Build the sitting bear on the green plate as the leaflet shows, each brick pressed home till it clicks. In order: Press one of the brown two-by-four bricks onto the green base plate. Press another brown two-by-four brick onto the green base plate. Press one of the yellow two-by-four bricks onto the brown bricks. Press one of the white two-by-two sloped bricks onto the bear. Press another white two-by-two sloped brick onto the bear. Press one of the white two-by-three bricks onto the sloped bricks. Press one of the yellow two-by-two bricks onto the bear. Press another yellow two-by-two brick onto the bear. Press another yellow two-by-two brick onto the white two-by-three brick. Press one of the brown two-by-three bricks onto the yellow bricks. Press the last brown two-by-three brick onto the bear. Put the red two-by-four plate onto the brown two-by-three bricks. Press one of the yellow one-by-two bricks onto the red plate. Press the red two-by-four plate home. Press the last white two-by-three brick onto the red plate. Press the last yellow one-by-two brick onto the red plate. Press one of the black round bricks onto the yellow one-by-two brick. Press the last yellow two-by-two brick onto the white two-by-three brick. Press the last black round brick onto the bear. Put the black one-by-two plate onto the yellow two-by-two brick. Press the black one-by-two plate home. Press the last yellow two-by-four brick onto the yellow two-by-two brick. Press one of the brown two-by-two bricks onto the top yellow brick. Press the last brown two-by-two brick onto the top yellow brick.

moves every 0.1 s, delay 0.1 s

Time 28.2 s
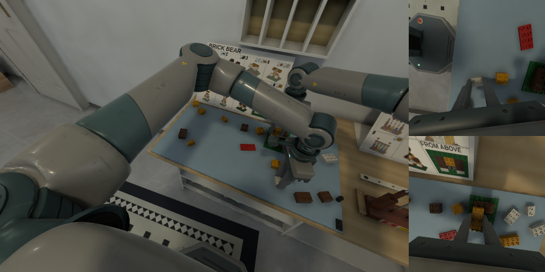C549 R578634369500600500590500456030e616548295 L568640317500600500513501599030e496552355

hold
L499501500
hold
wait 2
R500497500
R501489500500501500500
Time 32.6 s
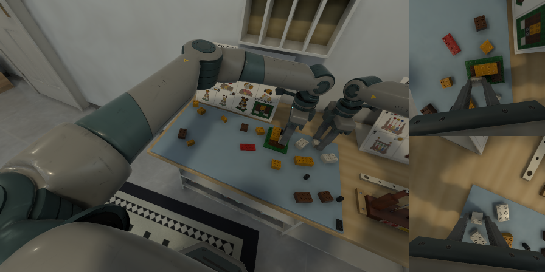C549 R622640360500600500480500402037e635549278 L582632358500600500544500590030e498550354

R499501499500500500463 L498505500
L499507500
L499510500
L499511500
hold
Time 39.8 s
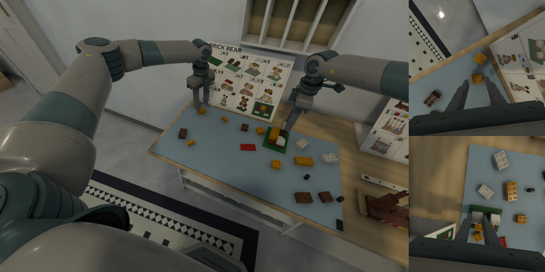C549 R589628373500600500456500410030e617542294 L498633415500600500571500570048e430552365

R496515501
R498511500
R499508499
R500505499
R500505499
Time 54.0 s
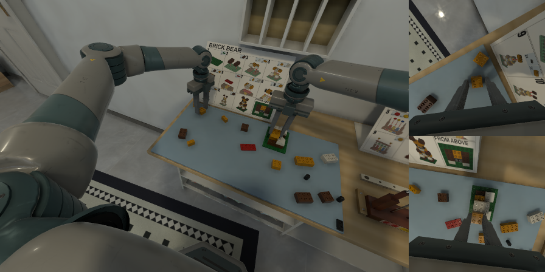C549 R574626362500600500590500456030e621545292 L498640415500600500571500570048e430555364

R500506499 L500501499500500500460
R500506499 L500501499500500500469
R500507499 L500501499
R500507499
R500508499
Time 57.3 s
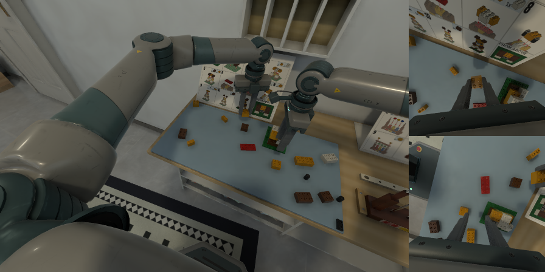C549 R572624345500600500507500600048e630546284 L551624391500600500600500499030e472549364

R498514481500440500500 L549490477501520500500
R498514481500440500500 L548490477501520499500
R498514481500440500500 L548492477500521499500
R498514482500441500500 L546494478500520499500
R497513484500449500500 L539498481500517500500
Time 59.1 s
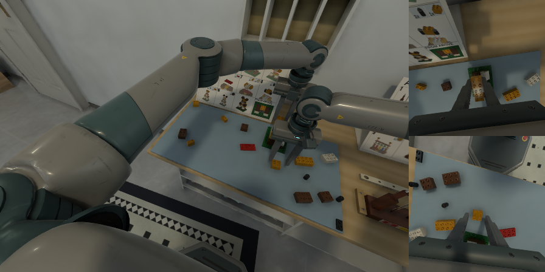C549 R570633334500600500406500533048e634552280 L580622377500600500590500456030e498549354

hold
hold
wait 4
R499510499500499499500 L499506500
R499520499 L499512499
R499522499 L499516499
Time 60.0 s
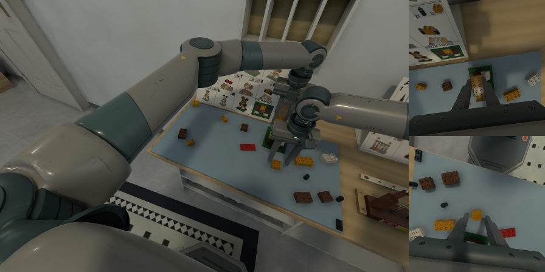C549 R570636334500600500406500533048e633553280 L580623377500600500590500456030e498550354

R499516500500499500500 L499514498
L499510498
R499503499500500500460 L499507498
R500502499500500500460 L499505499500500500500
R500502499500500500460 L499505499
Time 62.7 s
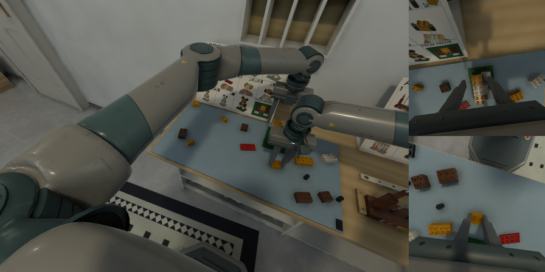C549 R570640335500600500405500532030e633556281 L579623377500600500591500459064e496550355

L446478499500472500500e443483522
L431488499500465500500
L422498498499461500500
L419504497499459500500
L418508497499458501500
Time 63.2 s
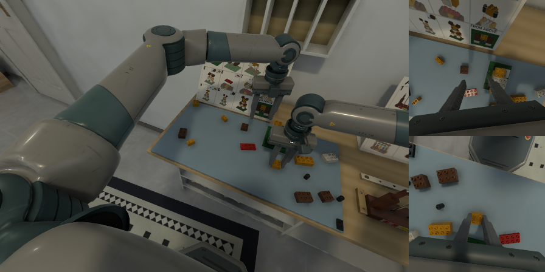C549 R570640335500600500405500532030e633555281 L553618377501600501600499504064e468545364

R500500500 L418510496498457501500e423502508
R500492504 L418512497498457501500e425504503
R502481510501501500500 L418512497499457501500e423502498
R504467522500502500500 L418512496499458501500
R506456534500504500500 L418510496499458500500
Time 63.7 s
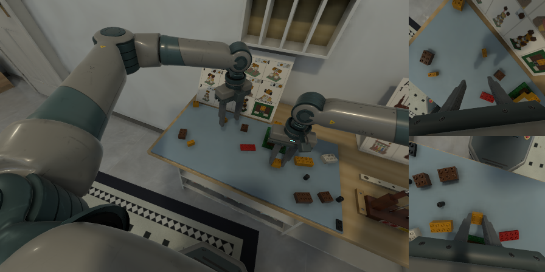C549 R571636337500600500406500533030e633553281 L521623377500600501581499559064e436546365

R507453544500505500500 L419511496499458500500
R508458550500505500500 L419512497499458501500
R510469556501506499500 L421513497499459501500e432505477
R511481559501507500500 L425514498499460501500
R510492553501506500500 L438516498500468501500
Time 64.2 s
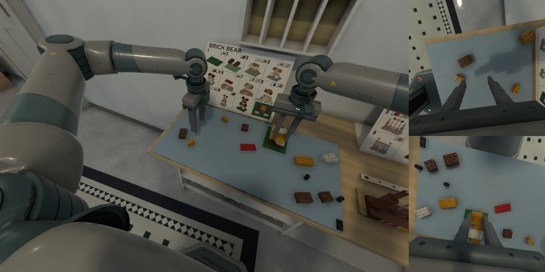C549 R575621358500600499408500540030e624546289 L488628376501600500534500594064e406549357

R508500543501505500500 L455517498500476501500
R506503526 L474513497
L488507498500493500500
R503501504
hold
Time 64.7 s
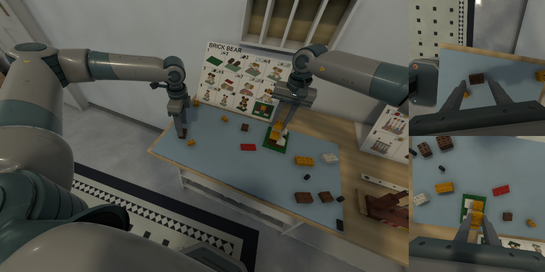C549 R577621370500600500410500544030e617547294 L477633376500600500513500599064e396551352

hold
hold
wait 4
R501499498 L502499498
hold
hold
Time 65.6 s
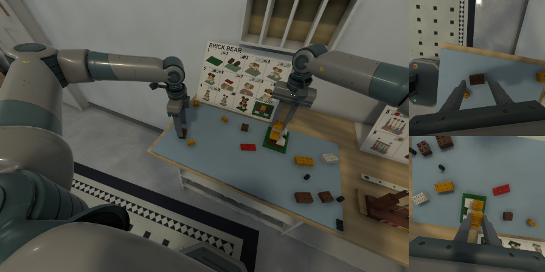C549 R577621370500600500410500544030e617547294 L477633376500600500513500599064e396551352

hold
L501499499
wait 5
R501501498 L500510499
R501503498 L500519499500501500500
R501504499 L500521499
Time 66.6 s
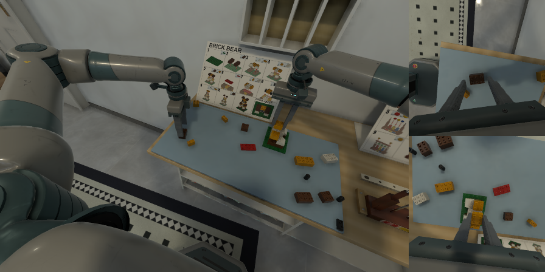C549 R577621370500600500410500544030e618548294 L477635376500600500513500599064e396552353

R500504499 L500515499
R500505499
R500505498 L500502499500500500460
R500507498 L500501499500500500460
R500510499 L501502499500500500460
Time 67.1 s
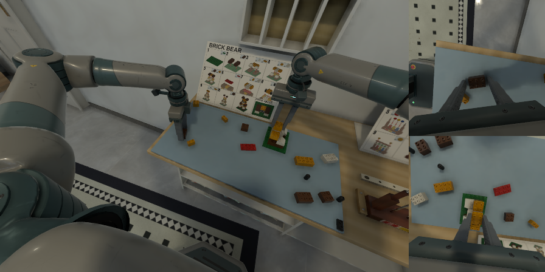C549 R577623370500600500410500544030e618549295 L477640376500600500514500599047e397554353

L501502499500500500490
R500509499 L501501500500500500490
L501501500500500500490
hold
hold
hold
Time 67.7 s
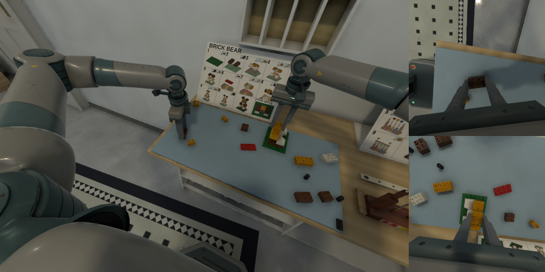C549 R578624370500600500410500544030e617549295 L477640376500600500514500599046e397554354

hold
R500503498 L504495500500502500500
R500500498 L509488500500504500500
L521480499500510501500
R501499498500500500522 L532475499500516501500
L541476499500521500500e537488518
L546479499500523500500e542489518
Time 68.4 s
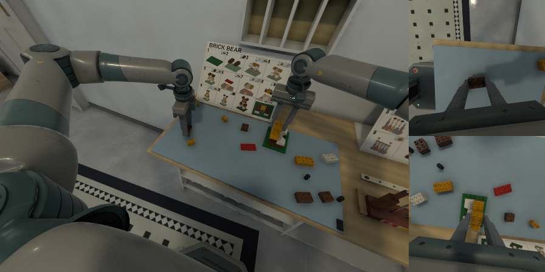C549 R577624370500600500410500544052e618549294 L486634376500600499529501596046e404552357

L550483499501525500500e546491518
R500497498 L552486499501526500500e548495517
R500489497500502500500 L552488499501526500500e549495515
R500481494500506500512 L552488499500526499500e549495513
R502479483500519500500 L552488499500527499500
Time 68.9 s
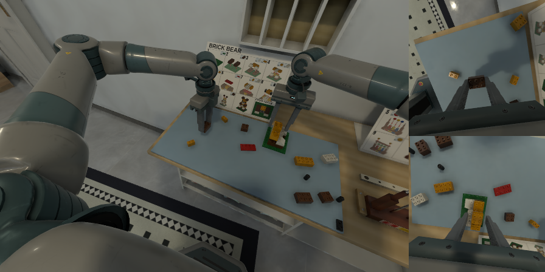C549 R577622369500600500411500546065e618548294 L506628376500600500561500579046e423548363

R503481470500532500500 L553488500500527499500
R505488460500544500500 L553488499501527500500
R506494454500551500500e529489475 L553489499501526500500
R506500451500555500500e529493474 L553489499501526500500
R505504450500556500500e529495472 L552489499500526499500
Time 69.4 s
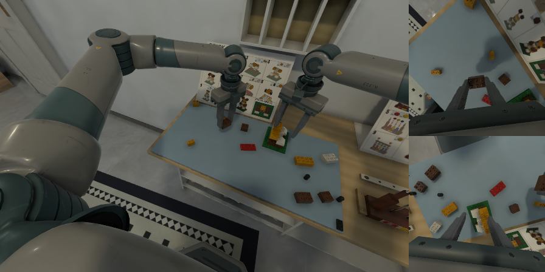C549 R579617355501600501451500587064e628542285 L527624376499600500586501551046e443547366

R505508449499557501500 L552488500500527499500
R505512449499557501500 L552488500500527499500e552495497
R505513450499557501500 L553488500501527499500
R505514450499557501500 L552489499501526500500
R505515449499557500500 L552489499501526500500
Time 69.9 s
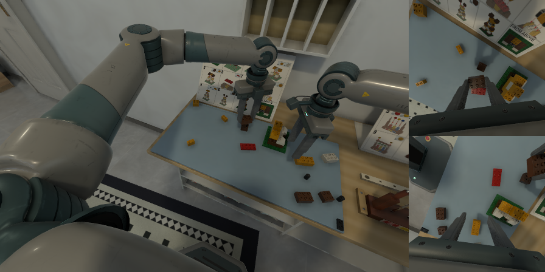C549 R581621335500600500528500596064e639542274 L548619376500600499599500516046e464544365

R505515449499557500500 L552489500501526499500
R504515450500556500500e521507472 L552489500501527499500
R504515450500556500500e521507471 L551490500501527499500
R505516450500557500500e519510471 L551492499501527499500
R505516451499556500500e517511472 L550495499501526499500
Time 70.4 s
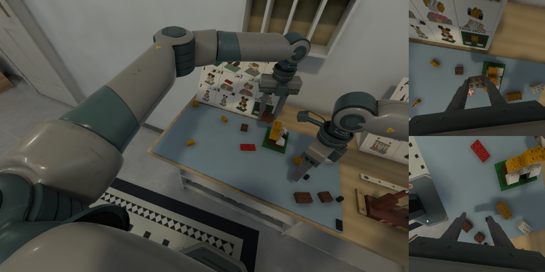C549 R583629315500600500588500547064e647546262 L569616377500600500598500478046e486545359

R503514458499548501500 L543500499501522499500
R502511467500538501500 L533502500501517500500
R500506479500524500500 L519503500
R500503489 L509502500500505499500
L502500500500502499500
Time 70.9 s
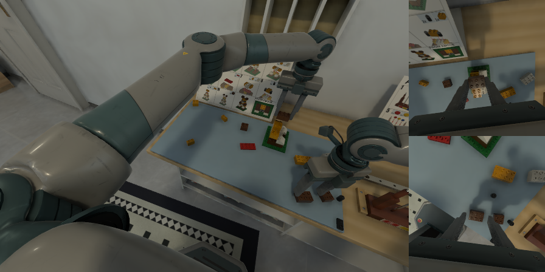C549 R584632303500600501600500499064e651548254 L582615377500600500590500457046e500546353

hold
hold
hold
hold
hold
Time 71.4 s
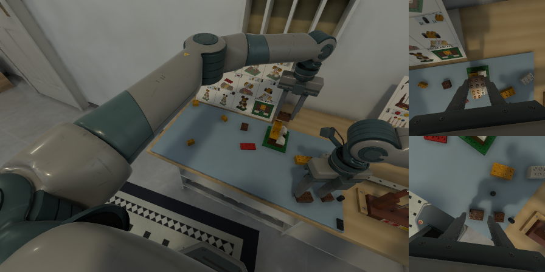C549 R584632302500600500600500498064e652548254 L583615377500600500590500456046e500546353

hold
hold
R498499500 L498499500
R497499501 L497499500
hold
L497499500
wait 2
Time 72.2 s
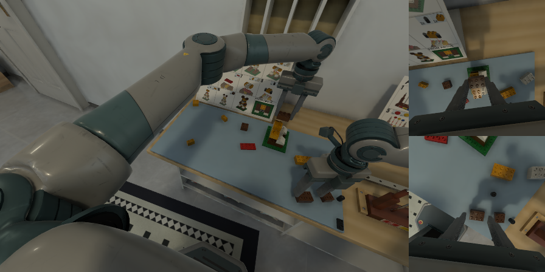C549 R584632302500600500600500498064e651548254 L582615377500600500590500456046e500546353

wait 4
R499510499 L498506499
R499520499 L498513499
R499522499500501500500 L498516498
R499516499 L498515498
L498511497
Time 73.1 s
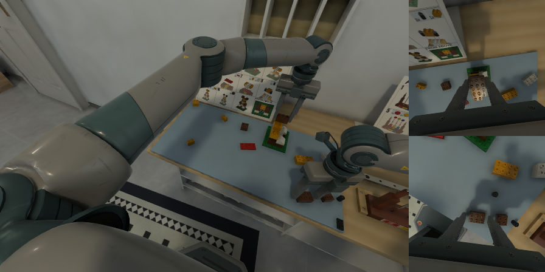C549 R584638302500600500600500498064e651552255 L582620377500600500590500456046e499549353

R499503499500500500460 L498507498
R499501499500500500460 L498505498
R499502500500500500460 L499505499
R499502500500500500490 L499507499
R499502500500500500490 L499509499
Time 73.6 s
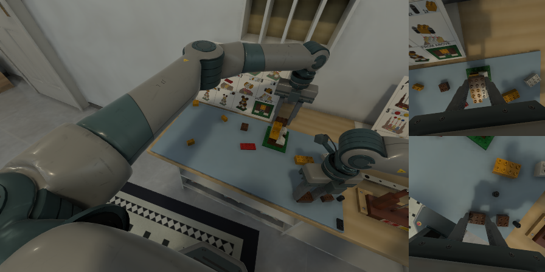C549 R584639302500600500600500498046e651553255 L582622377500600500590500456046e500550354

R499502500500500500490 L499510499
hold
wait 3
L499503499
L498500499
hold
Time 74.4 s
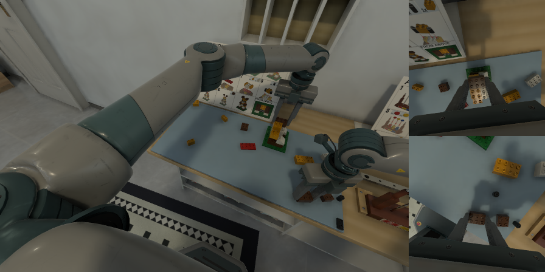C548 R584639303500600500600500498046e652553255 L582623377500600500590500456046e500551354

R499501500 L499499499500500500514
R498496503
R498489508500501500500 L499499499
R496481519500504500500
R494475529500507500500 L498496499
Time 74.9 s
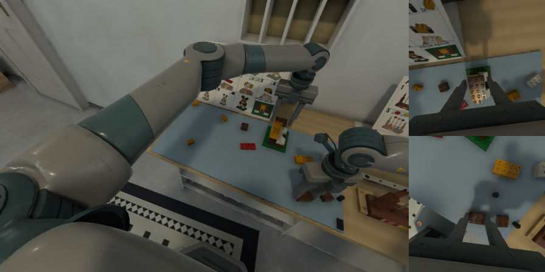C549 R583638304499600500600501497046e651552256 L582623376500600500590500456060e499551353

R492474538500508499500e484484527 L498486500
R492476543500509499500e481484530 L495476501500498500478
R491478546500510500500 L483469506500492500500e487482506
R491479547501510500500 L467469512500484500500e470480513
R491479548501510500500 L449478519500475500500e454485520
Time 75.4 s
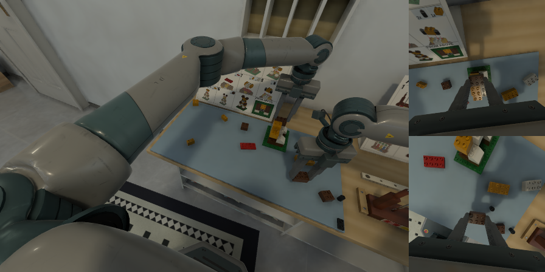C549 R581628320500600499599500485046e644545267 L579616377500600500592500461038e495545355

R491480548501510500500 L436490525499468500500e443495523
R491480548501510499500 L430504528499465500500e438503522
R491481548501510500500 L429515528499464500500e438509519
R491481548501510500500 L429524527500464500500e437513515
R492481547500510500500 L430528526500464500500e442515512
